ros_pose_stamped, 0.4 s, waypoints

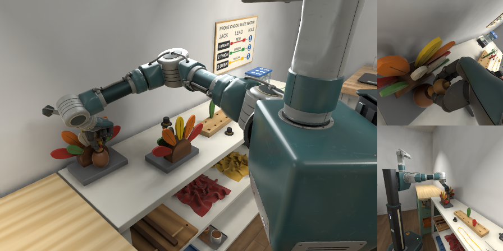R 537 -423 117, 1 -8 -100, -25 -97 7, 10, tips 15 31 124, 24 58 125, 6 54 125, -10 43 56, -22 42 51. Base. Camera 244 363 619, -2 -88 -48, -100 2 0
pose: {position: {x: 0.5369, y: -0.4231, z: 0.1166}, orientation: {x: 0.991, y: -0.126, z: 0.011, w: 0.039}}
gripper: {position: 0.0104}
thumb: {thumb_x: 0.0151, thumb_y: 0.0309, thumb_z: 0.1238}
index: {index_x: 0.0237, index_y: 0.0580, index_z: 0.1251}
middle: {middle_x: 0.0064, middle_y: 0.0545, middle_z: 0.1254}
ring: {ring_x: -0.0098, ring_y: 0.0431, ring_z: 0.0561}
little: {little_x: -0.0219, little_y: 0.0418, little_z: 0.0510}
base: {forward: 0.0000, left: 0.0000, turn_left: 0.000}

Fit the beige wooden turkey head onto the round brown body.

pose: {position: {x: 0.5368, y: -0.4223, z: 0.1077}, orientation: {x: 0.991, y: -0.126, z: 0.010, w: 0.039}}
gripper: {position: 0.0000}
thumb: {thumb_x: 0.0152, thumb_y: 0.0404, thumb_z: 0.1215}
index: {index_x: 0.0220, index_y: 0.0511, index_z: 0.1223}
middle: {middle_x: 0.0063, middle_y: 0.0506, middle_z: 0.1241}
ring: {ring_x: -0.0100, ring_y: 0.0426, ring_z: 0.0558}
little: {little_x: -0.0213, little_y: 0.0415, little_z: 0.0514}
